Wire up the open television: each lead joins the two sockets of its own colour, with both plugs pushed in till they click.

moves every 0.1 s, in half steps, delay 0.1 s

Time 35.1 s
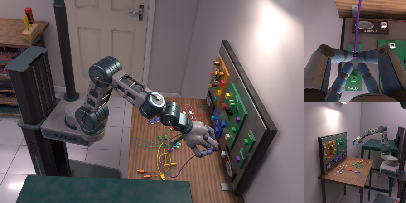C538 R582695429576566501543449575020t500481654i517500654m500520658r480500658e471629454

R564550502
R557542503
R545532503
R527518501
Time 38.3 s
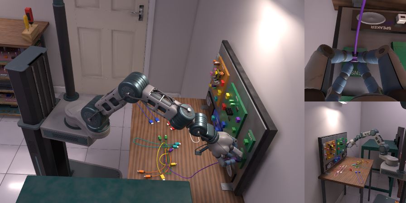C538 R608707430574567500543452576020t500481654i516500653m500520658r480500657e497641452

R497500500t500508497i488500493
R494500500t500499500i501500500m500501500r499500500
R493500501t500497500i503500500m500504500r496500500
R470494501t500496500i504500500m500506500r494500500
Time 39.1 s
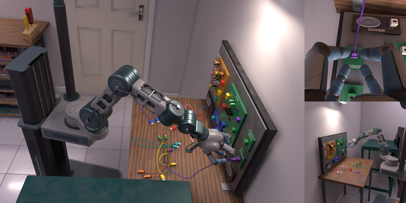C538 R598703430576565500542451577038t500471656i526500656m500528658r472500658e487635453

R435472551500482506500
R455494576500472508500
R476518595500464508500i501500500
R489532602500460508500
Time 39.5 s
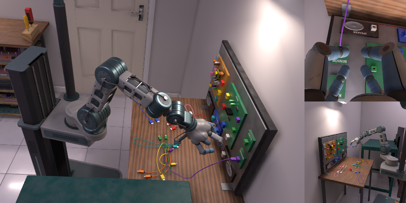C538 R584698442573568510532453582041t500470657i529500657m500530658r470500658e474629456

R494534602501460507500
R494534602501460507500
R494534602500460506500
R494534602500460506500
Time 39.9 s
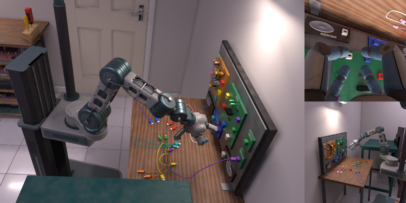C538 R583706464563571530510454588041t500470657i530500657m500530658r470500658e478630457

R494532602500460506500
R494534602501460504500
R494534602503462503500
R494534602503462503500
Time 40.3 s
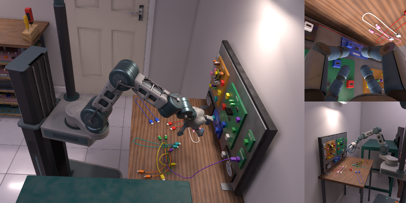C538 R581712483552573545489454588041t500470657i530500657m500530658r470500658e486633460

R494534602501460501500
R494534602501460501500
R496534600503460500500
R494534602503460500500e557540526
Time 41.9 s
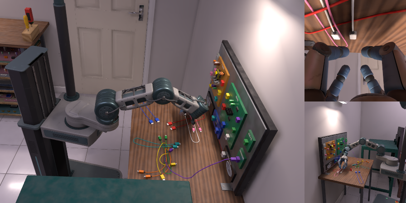C538 R575745555492568573422450538041t500470657i530500657m500530658r470500658e528669488

hold
hold
R504518507500502503500
R507538516499502504500
R507544516499502504500
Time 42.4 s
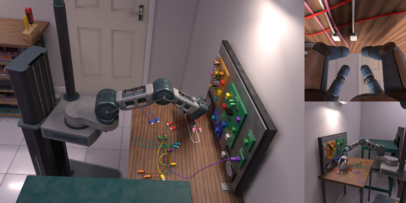C538 R576747556492568573423449539041t500470657i530500657m500530658r470500658e528670488

R504538510
R503530503
R500526503
hold
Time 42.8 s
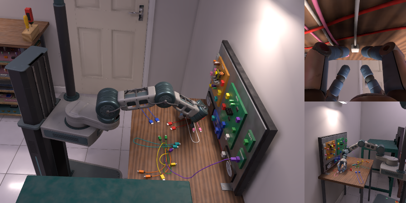C538 R577755558491568572424448540041t500470657i530500657m500530658r470500658e531676490

R500504500
hold
hold
R500502500t500505500i496500500m500494500r505500500
R500504500
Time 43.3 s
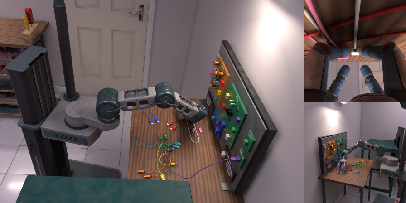C538 R577756558491568573424448540041t500470657i530500657m500530658r470500658e531677491

R500504500t500505500i496500500r505500500
R500504500t500504500i496500500m500495500r505500500
R500504500t500503500i496500501r504500500
R500506500t500504498i495500498m500493497r507500497
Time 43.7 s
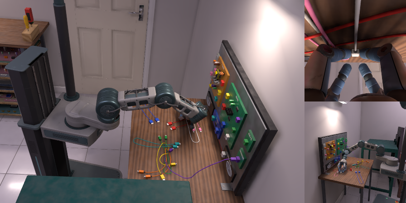C538 R577757558491568572424448540028t500477657i525500657m500524658r476500658e531678491

R500506500t500513493i481500490m500480489r520500489
R500506500t500521488i470500481m500469480r530500481
R500504500t500519490i472500483m500475484r524500485
R500504500t500516492i476500486m500487492r513500492
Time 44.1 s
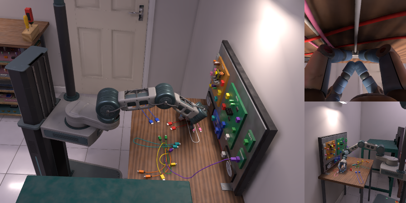C538 R577758558491568572424448540010t500480655i521500655m500509650r490500650e531678491

Rt500511496i483500492m500495498r505500498
R500504500t500512495i482500491m500493497r507500497
Rt500514493i479500489m500490494r510500494
Rt500516492i477500487m500487492r513500492
Ri476500487
Rt500515493i478500488m500488493r512500493
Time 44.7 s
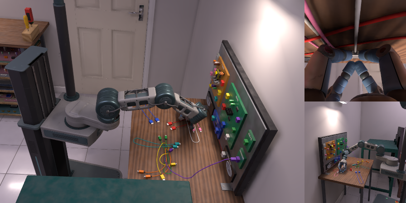C538 R577757558492568573424448540011t500480656i521500656m500509652r490500651e531678491

Rt500514493i479500489m500490494r510500494
hold
Rt500513494i480500490m500491495r509500495
Ri481500490r508500495
Rm500492495
Rt500512494i482500491r508500496
hold
Rt500519490i472500484m500483489r517500489
Rt500524486i465500477m500476482r524500482
Rr524500482
hold
Rr523500483
hold
hold
hold
Rt500522489m500512506r489500506
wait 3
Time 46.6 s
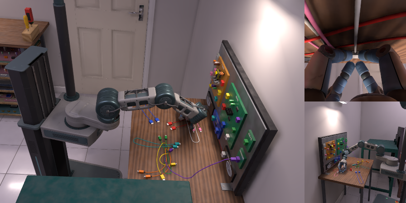C538 R577758558491568573424448540015t500480656i521500655m500514654r485500655e531679491

hold
hold
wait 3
R500472494500502500500
R497440486499506501500
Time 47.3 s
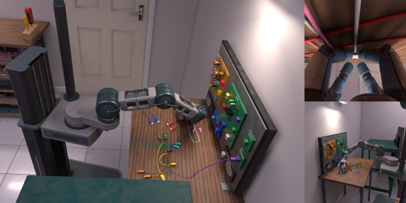C538 R577757558492568572424448540020t500480656i521500656m500520657r480500657e531678491

R490416467500510503500
R483410449500514506500
R479414431499520507500
R475418421497524508500
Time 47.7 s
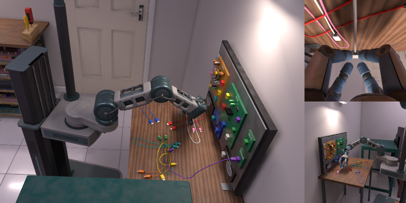C538 R575740550497569573429447547020t500480656i521500656m500520657r480500657e526665485

R473420414497524508500
R473422411497526508500
R473426408497526508500
R472432407499526507500
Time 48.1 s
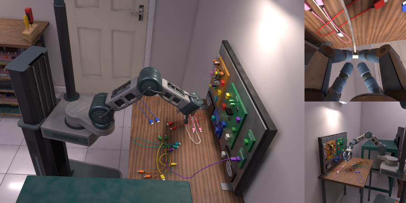C538 R570724531507570571443444561020t500480656i521500656m500520657r480500657e511648474

R472440401499528504500
R472448395497530503500
R470456391497530503500
R470462391497528500500
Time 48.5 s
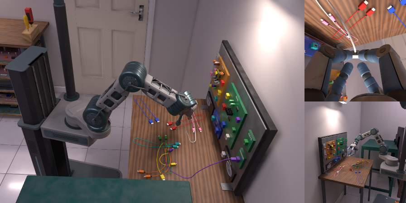C538 R565713513518571568457444571020t500480656i521500656m500520657r480500657e494637464

R470464391497530500500
R470462391497530500500
R470462391497530500500
R470464391497530497500
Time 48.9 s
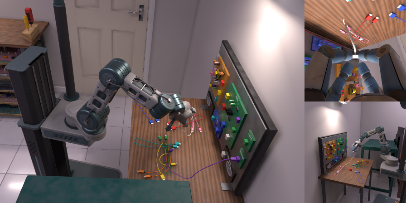C538 R558703487534573560476446580020t500480656i521500656m500520657r480500657e478631456

R472464392496530496500
R472464392496530496500
R472464392496532496500
R470464391494532494500
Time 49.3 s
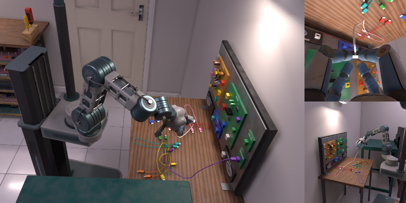C538 R553696463549573548493448585020t500480656i521500656m500520657r480500657e463628453

R470464391496532493500e445496490
R478470395496532493500
R500494418497538492500
R530522451497542492500
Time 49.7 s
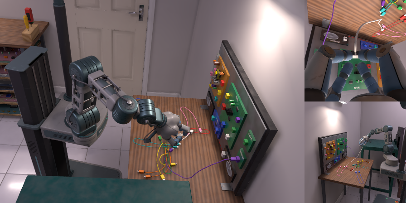C538 R548689440563571532511451586020t500480656i521500656m500520657r480500657e452626451

R555550499500536494500
R569568538501528496500
R573576560501524496500
R573574565501522496500
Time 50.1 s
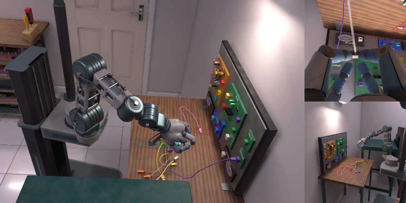C538 R560700440572568517529449581020t500480656i521500656m500520657r480500657e455626455

R572574564501520496500
R572574561501518496500
R569572558500516494500
R568570554500516494500
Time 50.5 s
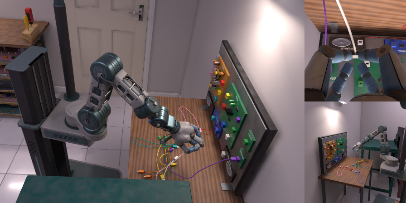C538 R575715452576565508538446575020t500480656i521500656m500520657r480500657e469627460

R564570544499512496500
R562566534500508497500
R557562523500506497500
R554558517
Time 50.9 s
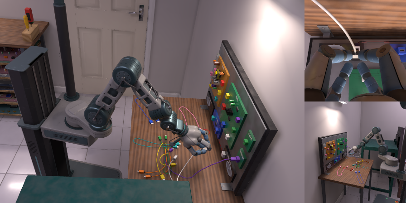C538 R588729460578563502543445571020t500480656i521500656m500520657r480500657e488633465

R547552513499502499500
R538544507
R523526506500500500500
hold
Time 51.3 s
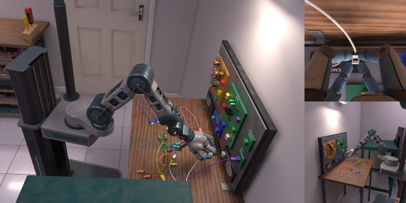C538 R597739461578562501544445571020t500480656i521500656m500520657r480500657e502640466

hold
hold
hold
hold
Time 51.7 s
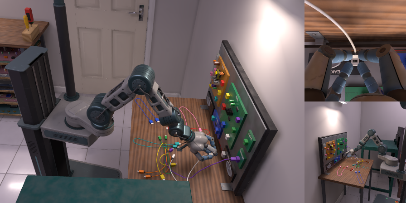C538 R597739461578562501543445571020t500480656i521500656m500520657r480500657e503641466

hold
hold
hold
R516492499500500508500
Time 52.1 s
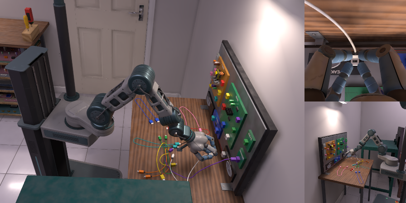C538 R597739461578562501543445571020t500480656i521500656m500520657r480500657e503641466

R533484499500500514500
R537484497500500511500
R528492497500502506500
R518496499
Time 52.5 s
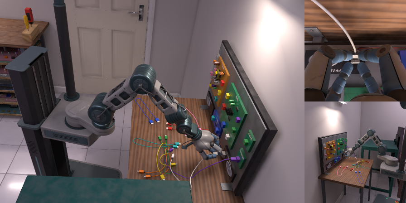C538 R603737461573568501547448571020t500480656i521500656m500520657r480500657e504641467

R511498500
R508500500
R507500499
R507500501
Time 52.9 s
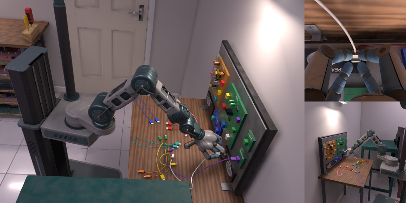C538 R606737461573568500548448571020t500480656i521500656m500520657r480500657e506642468

R507500501
R510500501
R513500501
R514498500
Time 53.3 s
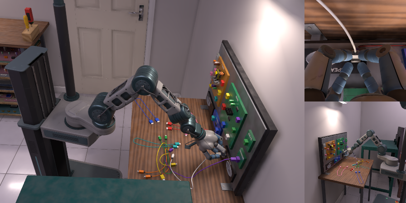C538 R606737461573568500548448571020t500480656i521500656m500520657r480500657e507643468

R517498500
R520500500
R521500501
R524498501
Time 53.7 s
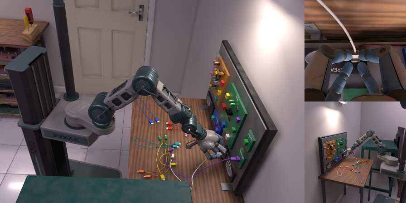C538 R607736461572569500548449571020t500480656i521500656m500520657r480500657e507644468

R521500501
hold
hold
R506500500t500517492i473500484
R497500500t500506498i490500496
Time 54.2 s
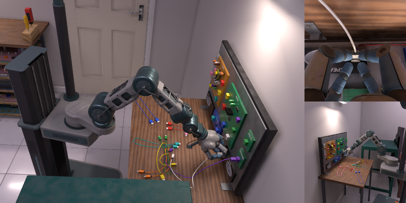C538 R608736461572569500549449571020t500480656i521500656m500520657r480500657e508644468

R494500500t500499500i501500500m500501500r499500500
R492500500t500497500i503500500m500504500r496500500
R475496500t500495499i504500499m500506500r494500500
R455488500t500492500i509500500m500509500r491500500
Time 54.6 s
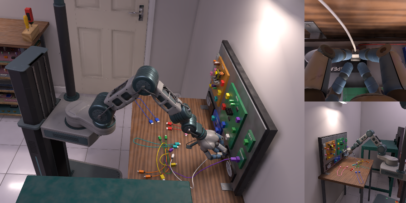C538 R608736461573568500548448571024t500478657i524500656m500521657r479500657e507643468

R442476498t500492500i509500501m500508500
R438470497t500495501i504500501r495500500
R439462498
R439458498
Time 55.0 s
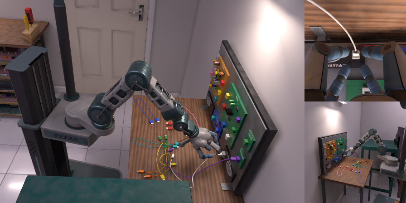C538 R596732461573568500548448571041t500469657i531500657m500529657r471500657e498637468

R449464497
R462472499
R480486500
hold
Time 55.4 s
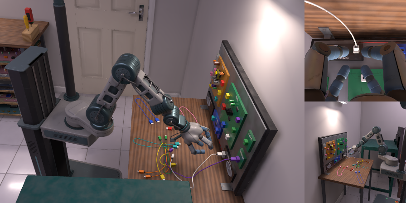C538 R586725460574568500548448571042t500469657i530500657m500530657r470500657e486631468

hold
hold
hold
R500500500499498501500
